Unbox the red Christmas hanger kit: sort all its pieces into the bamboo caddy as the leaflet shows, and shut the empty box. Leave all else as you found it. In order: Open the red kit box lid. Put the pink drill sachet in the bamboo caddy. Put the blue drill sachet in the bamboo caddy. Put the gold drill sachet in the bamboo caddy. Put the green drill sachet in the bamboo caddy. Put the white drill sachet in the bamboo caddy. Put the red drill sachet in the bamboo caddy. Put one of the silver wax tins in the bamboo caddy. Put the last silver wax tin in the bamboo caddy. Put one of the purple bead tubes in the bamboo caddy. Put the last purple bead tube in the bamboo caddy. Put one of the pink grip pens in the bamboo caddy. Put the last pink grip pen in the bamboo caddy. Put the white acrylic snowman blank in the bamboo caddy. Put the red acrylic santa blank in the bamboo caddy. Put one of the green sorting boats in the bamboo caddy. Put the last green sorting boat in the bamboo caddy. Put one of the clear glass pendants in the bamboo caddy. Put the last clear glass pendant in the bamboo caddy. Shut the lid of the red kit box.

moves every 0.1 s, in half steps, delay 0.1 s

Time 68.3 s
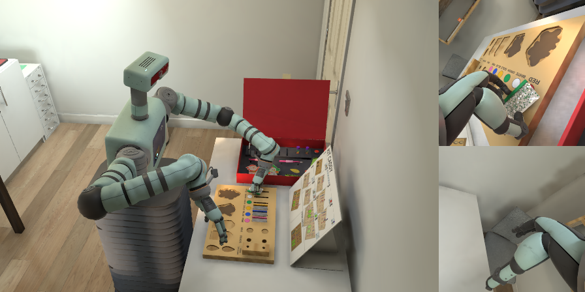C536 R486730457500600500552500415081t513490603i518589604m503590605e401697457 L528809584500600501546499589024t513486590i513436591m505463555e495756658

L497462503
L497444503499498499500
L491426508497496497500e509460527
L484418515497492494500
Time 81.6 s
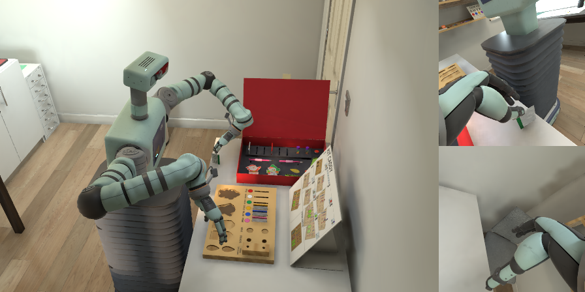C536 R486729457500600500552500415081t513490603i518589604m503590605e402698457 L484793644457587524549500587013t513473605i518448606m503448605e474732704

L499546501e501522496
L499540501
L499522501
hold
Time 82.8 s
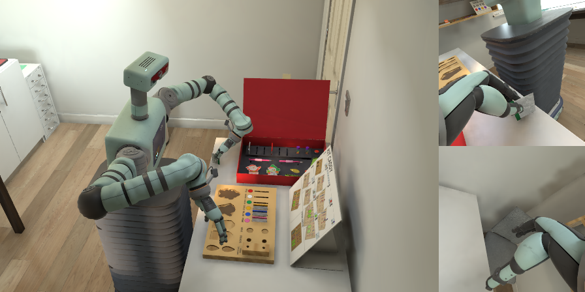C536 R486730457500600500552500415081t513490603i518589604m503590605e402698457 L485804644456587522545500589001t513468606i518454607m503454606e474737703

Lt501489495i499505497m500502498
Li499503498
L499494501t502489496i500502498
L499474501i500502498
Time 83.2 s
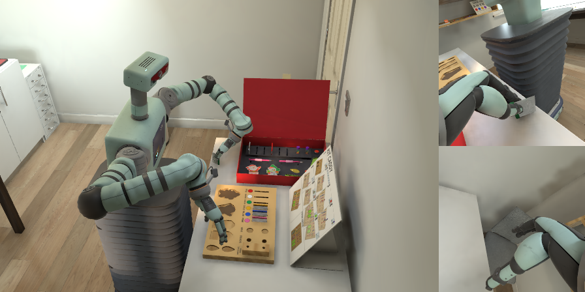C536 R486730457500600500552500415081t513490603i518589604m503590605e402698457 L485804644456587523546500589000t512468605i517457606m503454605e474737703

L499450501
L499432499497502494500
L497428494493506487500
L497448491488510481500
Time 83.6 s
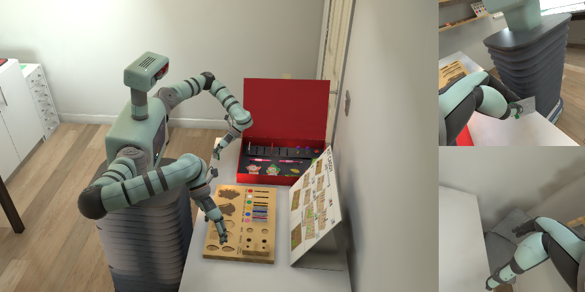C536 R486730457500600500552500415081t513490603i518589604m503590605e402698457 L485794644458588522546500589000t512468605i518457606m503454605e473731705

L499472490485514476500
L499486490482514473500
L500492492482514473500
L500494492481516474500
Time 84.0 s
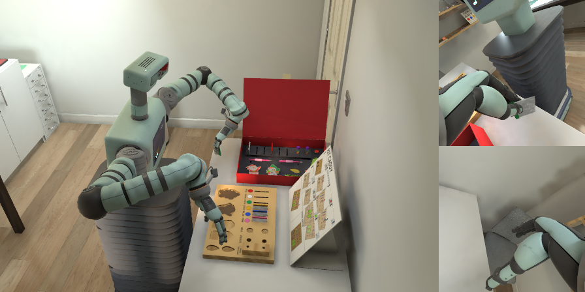C536 R486730457500600500552500415081t513490603i518589604m503590605e402698457 L485787641476596515554500584000t512468605i518457606m503454605e469726708

L500496489479516473500
L500498489479514473500
L500498492478514474500
L500498492476514476500
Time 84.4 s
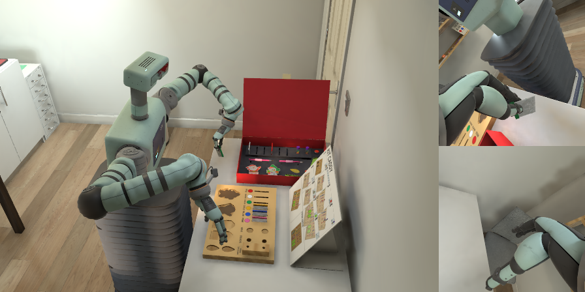C536 R486730457500600500552500415081t513490603i518589604m503590605e402698457 L487787638498600501564500577000t512468605i518457606m503454605e464725711

L500498492476516476500
L500500492476516476500
L500502492475514477500
L502504490475514477500
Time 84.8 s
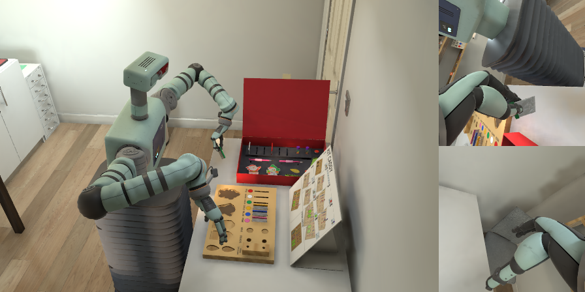C536 R486730457500600500552500415081t513490603i518589604m503590605e402698457 L488787635516597482573501568000t512468605i518457606m503454605e459725714

L502504490475516477500e484502507
L502504493473516478500e486500505
L502504493473514481500
L503506492473514481500
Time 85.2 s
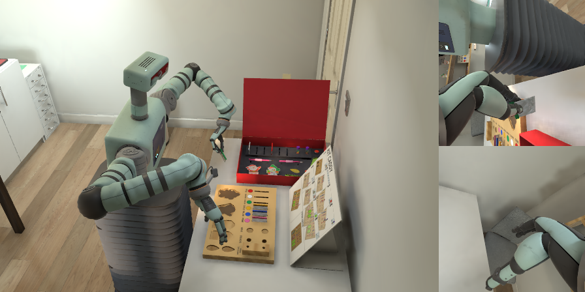C536 R486730457500600500552500415081t513490603i518589604m503590605e402698457 L489788632528588461580500559000t512468605i518457606m503454605e455725715

L502508490471516481500
L502508490471516481500
L503510492472514483500
L503514492471514484500
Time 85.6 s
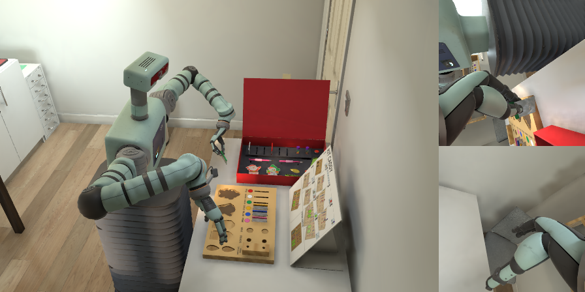C536 R486729457500600500552500415081t513490603i518589604m503590605e402698457 L490790630534572440587500550000t512468605i518457606m503454605e452730716

L503520492471516484500e482580493
L503540492476514487500e478600485
L502560493483508491500t503489497i500503498m500501500e478600477
L500562497490504496500e479582476
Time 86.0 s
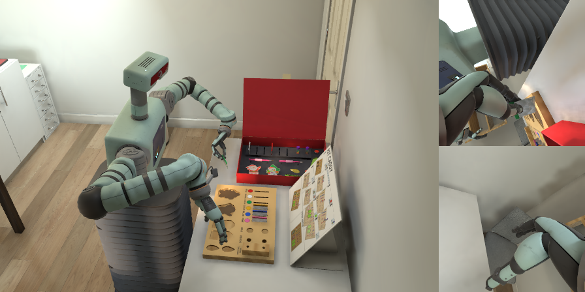C536 R486729457500600500552500415081t513490603i518589604m503590605e402698457 L491794627533556424592500540000t512468605i518457606m503454605e448747715

L497550500e483558480
L497526500e492530489
L500506500
hold
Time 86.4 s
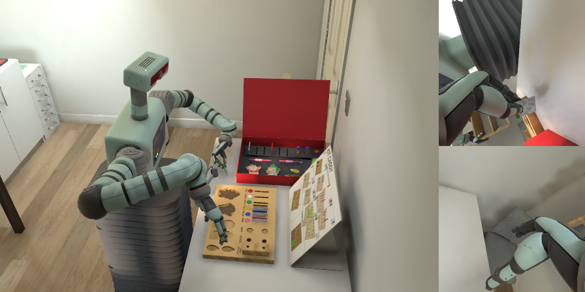C536 R486730457500600500553500415081t513490603i518589604m503590605e402698457 L491806626532549419593500538001t512468605i518457606m503453605e444760711

hold
hold
hold
L497500500497500508500e499514493
L497502500493500515500e497526486
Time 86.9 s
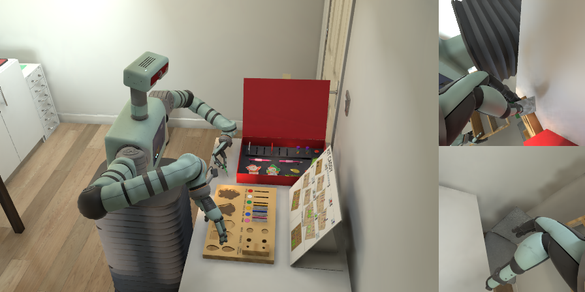C536 R486729457500600500552500415081t513490603i518589604m503590605e402698457 L491806626532550420593501538001t512468605i518457606m503453605e445760711

L500502500493500518500
L500502500493500518500
L499504499494500511500e502516490
L497504500
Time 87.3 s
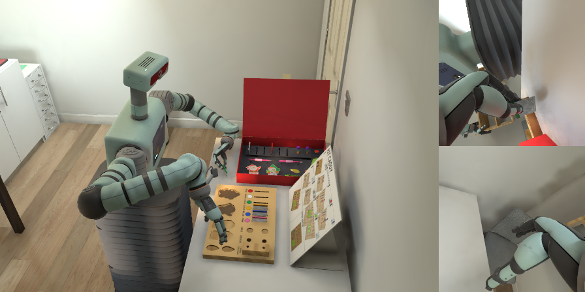C536 R486730457500600500552500415081t513490603i518589604m503590605e402698457 L491807626525549417592516537001t512468605i518457606m503453605e445764708

L497502500499500501500
Lt503492497i500502499
Lt501497499i500501500m500501500
Lt500501500i500499500m500499500
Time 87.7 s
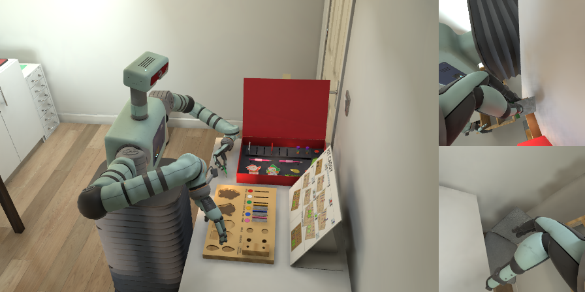C536 R486729457500600500552500415081t513490603i518589604m503590605e402698457 L491808626525549416591517537001t512469605i518457606m503453605e445766707

Lt500501500i500498501m500498500
Lt500501500i500498501m500497500
Lt500502500i500497501m500497500
L499498501t500505500i499493500m500495500
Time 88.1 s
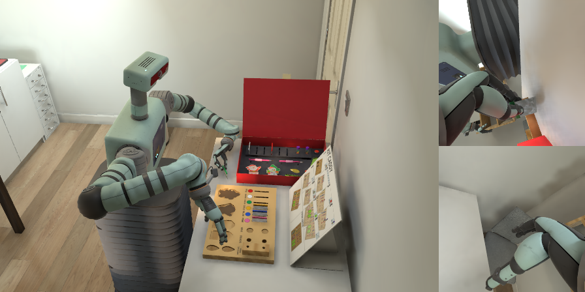C536 R486730457500600500552500415081t513490603i518589604m503590605e402698457 L491808626525549416591517537005t512471605i518455606m503451606e445766707

Lt500504500i500490501m500497500
Lt501501499i500491500m500499500
Li500496499
Li500499498
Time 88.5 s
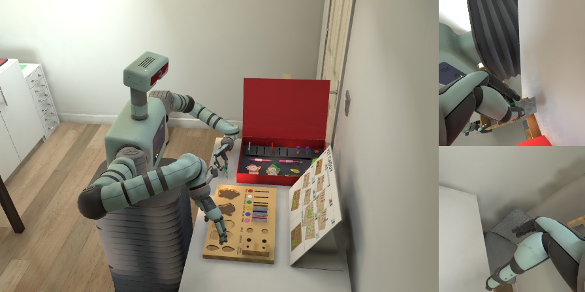C536 R486730457500600500552500415081t513490603i518589604m503590605e402698457 L491808626525549416591517537013t512474605i518448607m503448606e445766707

hold
Li500500499
hold
hold
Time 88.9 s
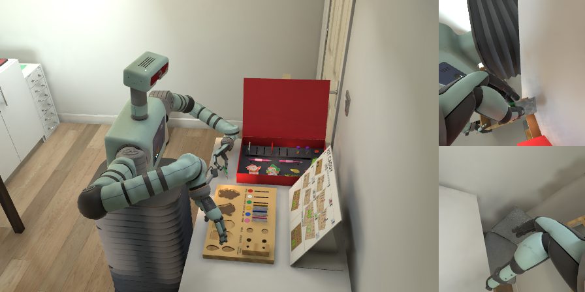C536 R486730457500600500552500415081t513490603i518589604m503590605e402698457 L491808626525549416591517537012t513473604i518448605m503448606e445766707

L499490501
L499480501
L497470500
L497460500
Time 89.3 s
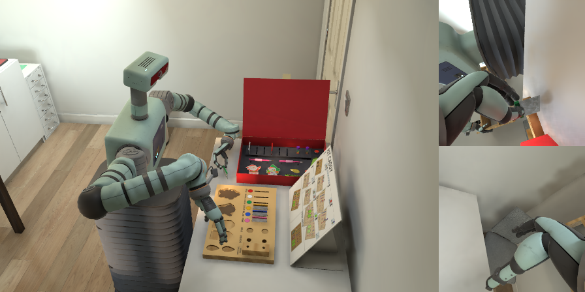C536 R486730457500600500552500415081t513490603i518589604m503590605e402698457 L491806626525549416591517537012t513473604i518448605m503448606e445765708

L499450501500500500500
L499446499503500500500
L500450497514504503500
L503458494527508505500
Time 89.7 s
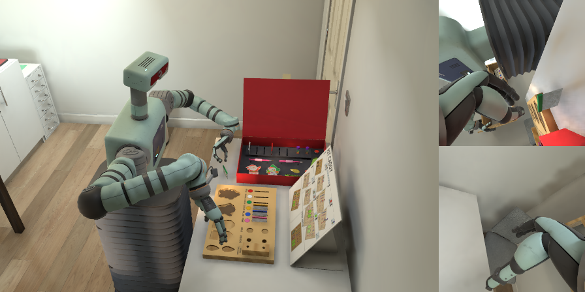C536 R486729457500600500552500415081t513490603i518589604m503590605e402698457 L491795626524551418591516537012t513473604i518448605m503448606e445760711

L503470492532508505500
L503480492534508506500
L503484492534508506500
L503488492534506506500
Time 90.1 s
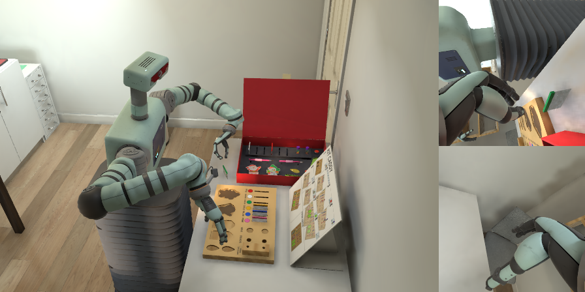C536 R486730457500600500552500415081t513490603i518589604m503590605e402698457 L492790625517571432593511535013t513473604i518448605m503448606e455750711

L503492492537506506500
L502494490537506506500
L502496490535506505500
L502500490535506505500
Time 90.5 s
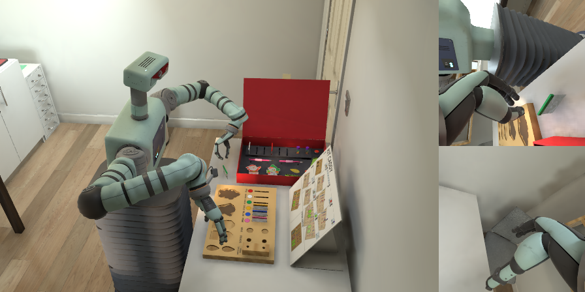C536 R486730457500600500552500415081t513490603i518589604m503590605e402698457 L492790623511588454594506533013t513473604i518448605m503448606e466745707

L502504490535504505500
L502510490534504503500
L500522494525504503500
L500532497517502503500
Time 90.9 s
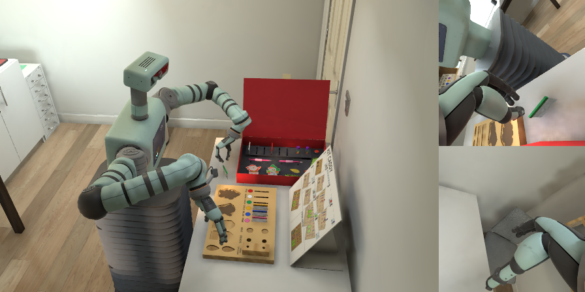C536 R486730457500600500552500415081t513490603i518589604m503590605e402698457 L493793622507597478595501530013t513473604i518448605m503448606e477743699

L499522499
hold
hold
hold
hold
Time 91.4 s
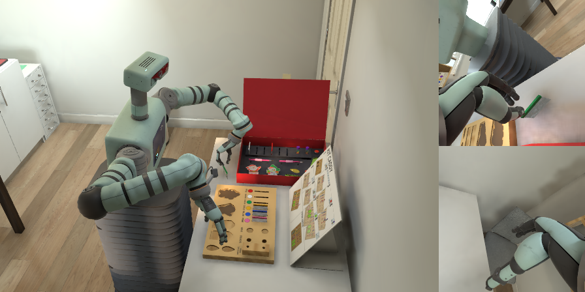C536 R486729457500600500552500415081t513490603i518589604m503590605e402698457 L493797621505598483595500530013t513473604i518448605m503448606e480745696

L497520500501500499500
L497540500
L499546501
L499542501500498500500
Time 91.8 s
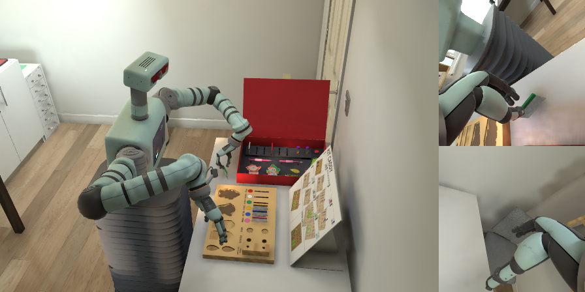C536 R486730457500600500552500415081t513490603i518589604m503590605e402698457 L493803621506598483595500530013t513473604i518448605m503448606e479748695

L499522501
L499504501
hold
Lt500498500i500502500m500503500
Lt500496500i500504500m500506500
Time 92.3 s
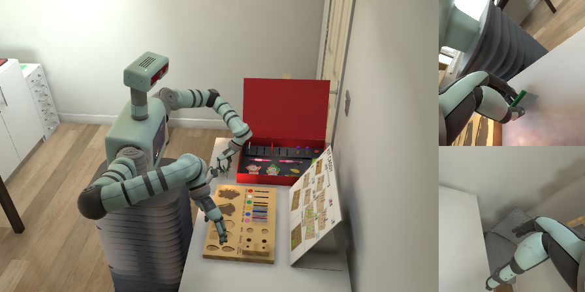C536 R486730457500600500552500415081t513490603i518589604m503590605e402698457 L493808621505598484595500531012t513473604i518448605m503448606e478751694

Li500504500
Lt500496500i500505500m500506499
Lt500496500i500505500m500506499
Li500505500m500504500
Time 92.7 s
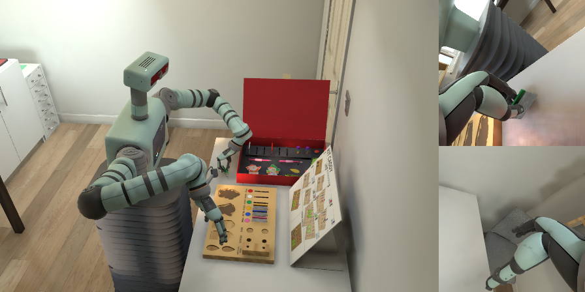C536 R486730457500600500552500415081t513490603i518589604m503590605e402698457 L493808621506598484595500531004t513469604i518452605m503454605e478751694

Lt500499500i500501500m501500500
Lt500494498i500503498m501501499
Lt501491496i500504497m500502498
Lt500492497
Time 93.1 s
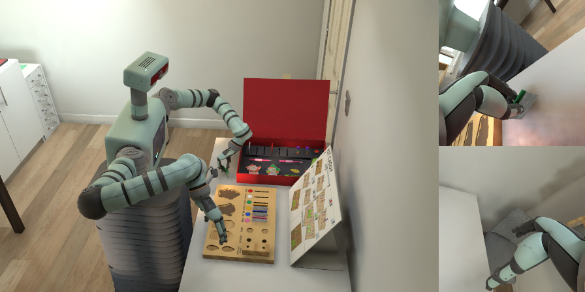C536 R486730457500600500552500415081t513490603i518589604m503590605e402698457 L493807621506598484595500531001t513469605i518455605m504456605e478751694

Lt500492497i499506498m500504498
Lt500492498
hold
L497494500
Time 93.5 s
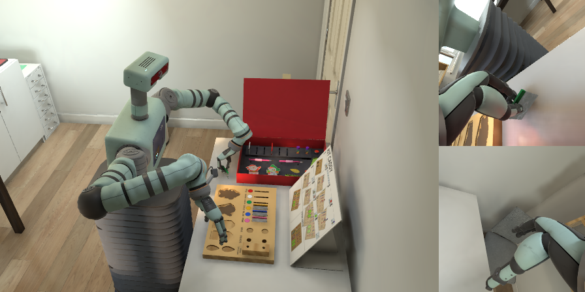C536 R486730457500600500552500415081t513490603i518589604m503590605e402698457 L493808621506598484595500531000t513468604i517455605m503456605e478751694

L497474500
L499450501
L501424499
L504410493500496500500
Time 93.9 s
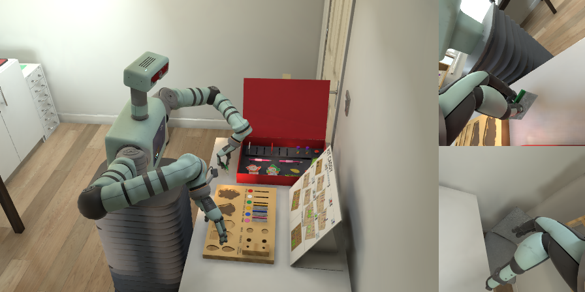C536 R486730457500600500552500415081t513490603i518589604m503590605e402698457 L493800621506598484595500531000t513468604i517455605m503456605e479748695

L517432472500482500500
L531460451499470501500
L539478443499466501500
L542490440499464501500
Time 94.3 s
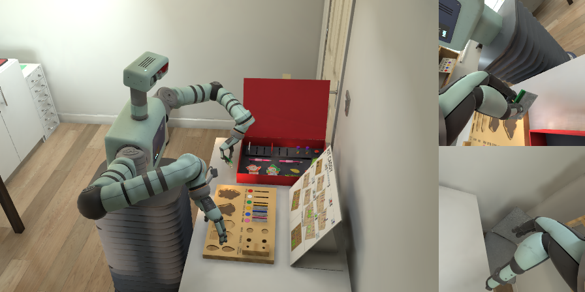C536 R486730457500600500552500415081t513490603i518589604m503590605e402698457 L498787613508599485589500545000t513468604i517455605m503456605e483741693

L541496438499462499500
L539496440499462499500
L539498440499464499500
L541500441499464499500
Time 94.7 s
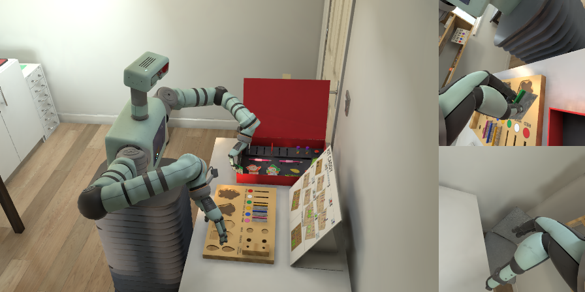C536 R486730457500600500552500415081t513490603i518589604m503590605e402698457 L508787600511599488573500568000t513468604i517455605m503456605e489743685

L541502441499462499500
L541504441497462497500
L541506438497462497500
L539508440499464499500
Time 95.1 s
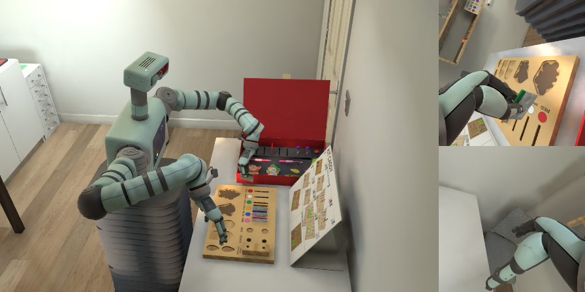C536 R486730457500600500552500415081t513490603i518589604m503590605e402698457 L517788586515598491551500586000t513468604i517455605m503456605e494745676

L541508441499464501500
L541512441500464506500
L541518444501466510500
L538524453503470514500
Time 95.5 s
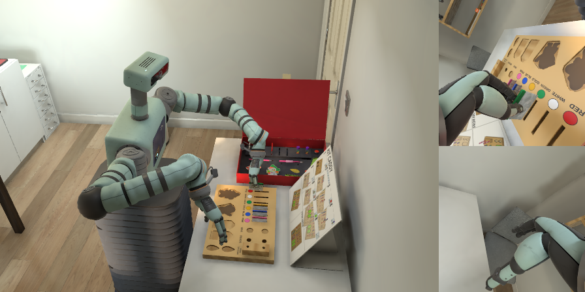C536 R486730457500600500552500415081t513490603i518589604m503590605e401698457 L527791573512599495526501597000t513468604i517455605m503456605e498746664

L525534471503480511500
L512538486501490504500
L503524497t501491497i500505499m500503499
hold
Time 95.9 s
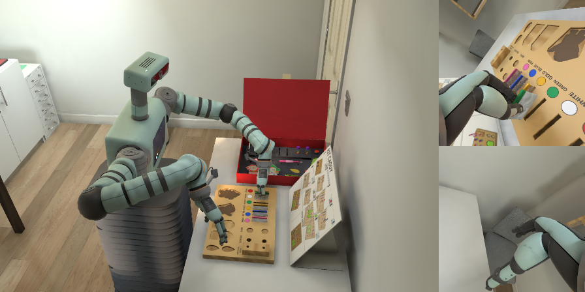C536 R486730457500600500552500415081t513490603i518589604m503590605e401698457 L531798566505600498514501599000t513468604i517455605m503456605e499749654

hold
L499498501
hold
L500500503496508501500
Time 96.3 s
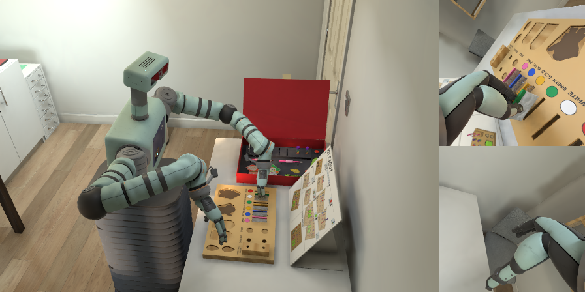C536 R486730457500600500552500415081t513490603i518589604m503590605e401698457 L531798566506600498513501599000t513468604i518455606m503456605e499750653

L499502504491514503500
L499502504490512501500
L499502504493508501500
L497506503
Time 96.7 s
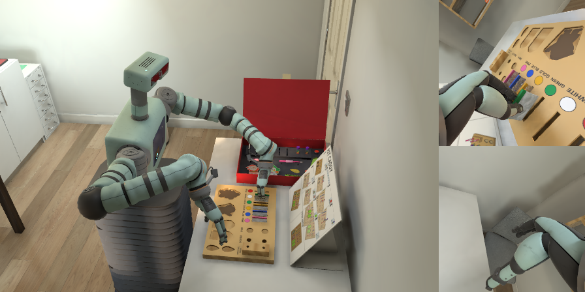C536 R486730457500600500552500415081t513490603i518589604m503590605e401698457 L532799567504600492521507597000t513468604i518455606m503456605e498752653

L497510500501502499500
L496512501500500492500
L494512503497500486500
L493516504496500484500
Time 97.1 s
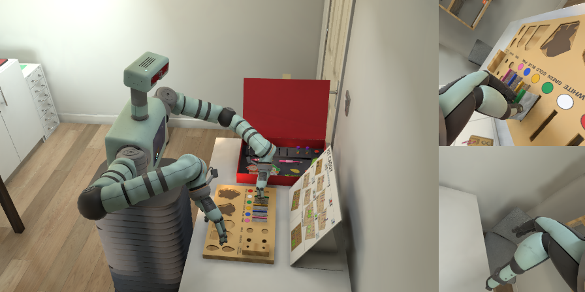C536 R486730457500600500552500415081t513490603i518589604m503590605e401698457 L531802566506599492523506597000t513468604i518455606m503456606e497754653

L491520503497500486500
L494512503
L497502503500500497500
hold
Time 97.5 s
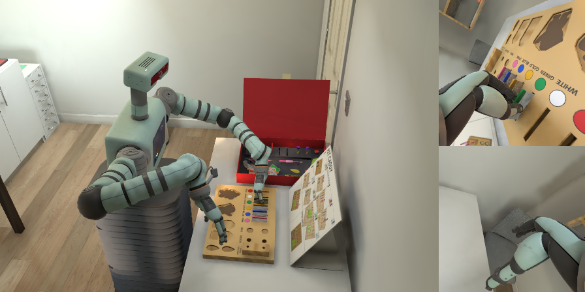C536 R486730457500600500552500415081t513490603i518589604m503590605e401698457 L531806567516598490523506597000t513468604i518455606m503456606e495757656

hold
hold
hold
hold
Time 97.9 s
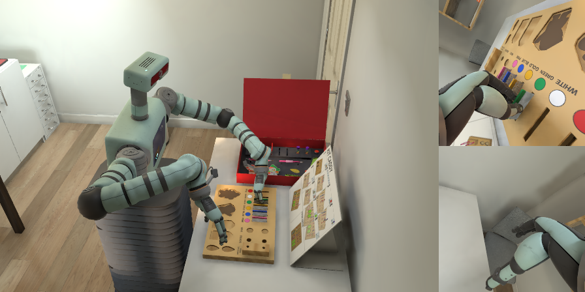C536 R486730457500600500552500415081t513490603i518589604m503590605e401698457 L530806567516598491523506597000t513468604i518455606m503456606e495757656

L497494503
hold
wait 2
Lt500496499i500503499m500502499
L499494501t499500500i500501500m500501500
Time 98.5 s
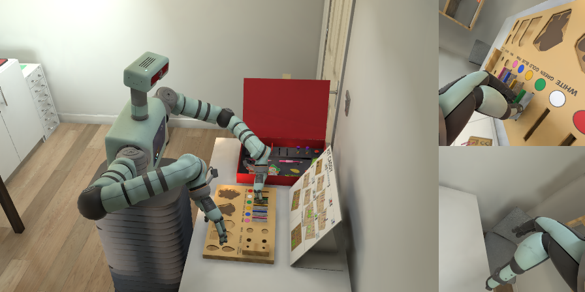C536 R486730457500600500552500415081t513490603i518589604m503590605e401698457 L530806567516598491523506597000t513468604i518455606m503456606e495757656

Lt500501500i500499500m500499500
L499492501t500501500i500498500m500498500
L500486503t500502500i500497500m500497500
L499478504t500503500i500497500m500497500
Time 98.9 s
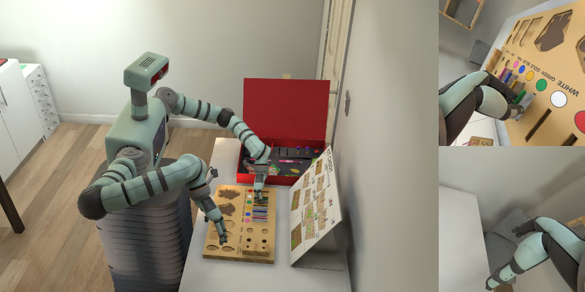C536 R486730457500600500552500415081t513490603i518589604m503590605e401698457 L530805567516598491523506597004t513470605i518453606m503454606e495756656

L496464504t500503500i500495500m500495500
L497452508500496500500t500500499i500498500m500497500
L497450531500486503500t500501500i500497500m500496500e506466535
L495454552500476503500
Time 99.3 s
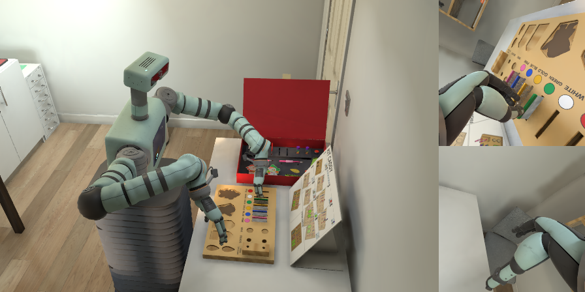C536 R486730457500600500552500415081t513490603i518589604m503590605e401698457 L530797568516598491521505598010t513472604i518449606m503450606e497753658

L495466566500468503500i500499499
L495480572501466504500t500501500
L493490573501466504500
L495492572501466504500
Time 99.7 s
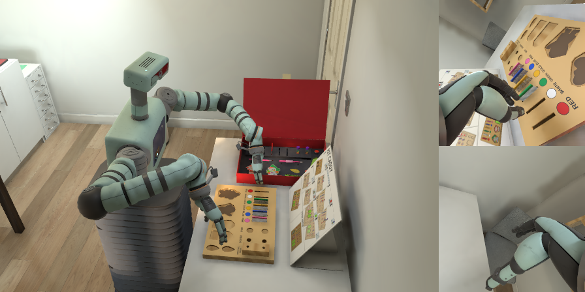C536 R486730457500600500552500415081t513490603i518589604m503590605e401698457 L530791583515599496496505600013t513473605i518448605m503448606e495746673

L495492569500466506500
L496492571500466506500
L495494572501466504500
L495496572500466503500
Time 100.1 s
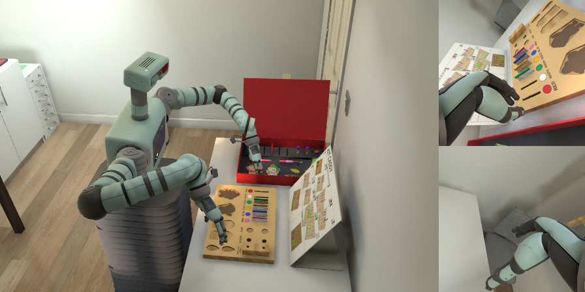C536 R486730457500600500552500415081t513490603i518589604m503590605e401698457 L529789599513599499470504595013t513473605i518448605m503448606e488742687

L495496572499464504500
L495496572500464506500
L495496572500466506500
L496496571500466503500
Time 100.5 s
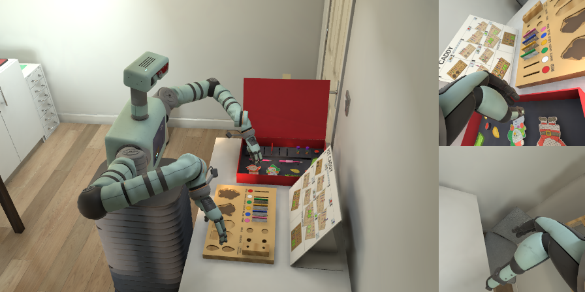C536 R486730457500600500552500415081t513490603i518589604m503590605e402698457 L528789615509600502445503583013t513474605i518448605m503448606e480738698

L496498571500466503500
L495500572499466504500
L495500572499466504500
L495500572499466504500
